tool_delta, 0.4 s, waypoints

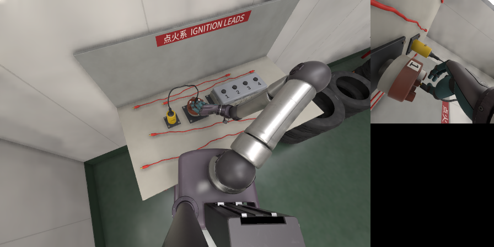R 67 699 473, -57 15 80, -82 -2 -58, 12, tips 17 39 120, 24 66 125, 6 66 126, -10 40 66, -22 39 60. Base. Camera 836, 0 90 43, 100 0 0

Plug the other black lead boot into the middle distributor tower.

R503478515503500497499t498493504i500492500m500491500r500499500l500500500 B500499500
